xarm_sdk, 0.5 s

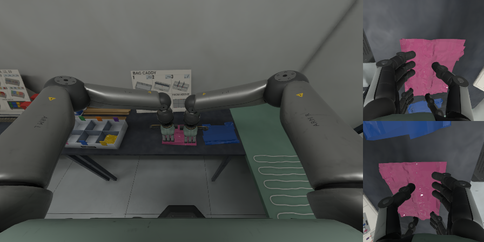R 559 -48 797, 19 0 -98, -98 0 -19, 35, tips 0 -27 145, 23 26 147, 0 26 147, -23 26 147. L 565 74 801, 19 -1 -98, 98 -2 19, 35, tips 0 27 145, 23 -25 146, 0 -25 146, -23 -25 147. Base. Head 0 49. Camera 135 0 1430, 65 0 -76, 0 -100 0
right.set_servo_cartesian([559.5, -48.2, 797.0, -169.0, -0.3, -89.9])
right.set_gripper_position(239)
right.move_thumb(0.0, -27.2, 144.6)
right.move_index(23.0, 25.7, 146.8)
right.move_middle(0.0, 25.9, 146.8)
right.move_ring(-23.0, 25.8, 146.6)
left.set_servo_cartesian([565.3, 73.7, 801.5, 168.9, 0.2, 88.8])
left.set_gripper_position(234)
left.move_thumb(0.0, 27.3, 145.1)
left.move_index(23.0, -25.0, 146.5)
left.move_middle(0.0, -25.0, 146.1)
left.move_ring(-23.0, -25.3, 146.5)
base.move(0.0, 0.0, 0.0)
head.move(0.0, 48.8)

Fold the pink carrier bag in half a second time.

right.set_servo_cartesian([619.2, -61.7, 806.4, -161.2, -0.3, -89.9])
right.set_gripper_position(240)
right.move_thumb(0.0, -27.8, 144.5)
right.move_index(23.0, 25.8, 146.4)
right.move_middle(0.0, 26.5, 146.9)
right.move_ring(-23.0, 25.1, 146.7)
left.set_servo_cartesian([583.0, 72.9, 807.0, 165.2, 1.8, 69.3])
left.set_gripper_position(235)
left.move_thumb(0.0, 27.4, 145.1)
left.move_index(23.0, -25.9, 146.5)
left.move_middle(0.0, -25.3, 146.2)
left.move_ring(-23.0, -25.7, 146.6)
base.move(-0.1, 0.0, 0.0)
